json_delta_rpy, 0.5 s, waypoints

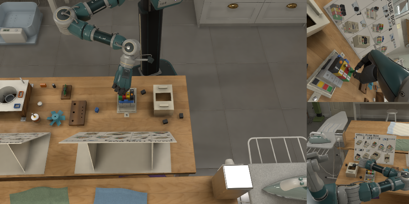R 439 -379 96, -8 -38 -92, 94 -33 6, 0, tips 15 37 124, 16 56 126, 6 44 66, -10 41 59, -21 41 53. Base. Camera 1096 -512 1172, -44 21 -87, 38 92 2

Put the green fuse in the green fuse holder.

{"arm": {"position": {"x": -0.5, "y": -0.1, "z": -12.2}, "rotation": {"roll": 0.2, "pitch": 0.1, "yaw": 0.7}, "thumb": {"thumb_x": -0.1, "thumb_y": 7.1, "thumb_z": -1.9}, "index": {"index_x": 1.0, "index_y": -6.3, "index_z": -2.1}, "middle": {"middle_x": -0.1, "middle_y": -0.1, "middle_z": -0.2}, "ring": {"ring_x": -0.2, "ring_y": -0.3, "ring_z": 0.5}, "little": {"little_x": 0.4, "little_y": -0.4, "little_z": 0.5}}, "base": {"forward": -0.3, "left": -0.2, "turn_left": 0.0}}
